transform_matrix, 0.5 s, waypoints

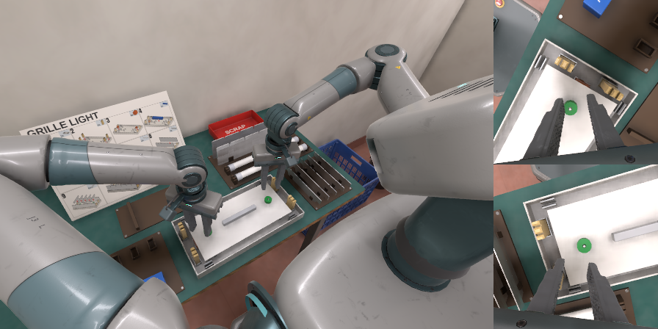R 449 -125 83, 1 0 -100, 37 93 0, 35. L 415 136 80, -1 0 -100, 76 65 0, 35. Base. Camera 54 221 734, 57 -37 -73, -51 -86 3
right matrix: -0.928 0.373 0.007 0.449 0.373 0.928 0.002 -0.125 -0.006 0.004 -1.000 0.083; gripper: 0.035
left matrix: -0.651 0.759 -0.005 0.415 0.759 0.651 0.001 0.136 0.004 -0.004 -1.000 0.080; gripper: 0.035
base: 0.000 0.000 0.000

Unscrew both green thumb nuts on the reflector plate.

right matrix: -0.727 0.686 -0.002 0.425 0.686 0.727 0.000 -0.106 0.002 -0.002 -1.000 0.070
left matrix: -0.289 0.957 0.001 0.418 0.957 0.289 -0.002 0.114 -0.003 0.000 -1.000 0.071
